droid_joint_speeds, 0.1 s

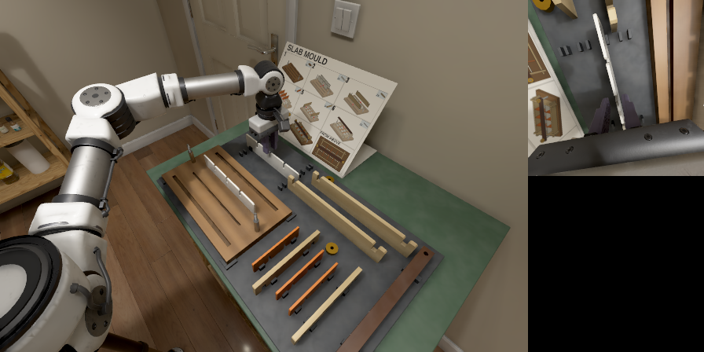R joints -63 104 96 84 75 86 70, 780 208 85, 0 0 -100, -100 0 0, 21. Torso joints 603. Base. Camera 412 -240 596, 40 53 -74, 77 -64 -4

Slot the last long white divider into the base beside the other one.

[0.00, -0.08, 0.08, 0.04, 0.08, -0.09, -0.03, 0.81, 0.000, 0.000, 0.000, 0.00]
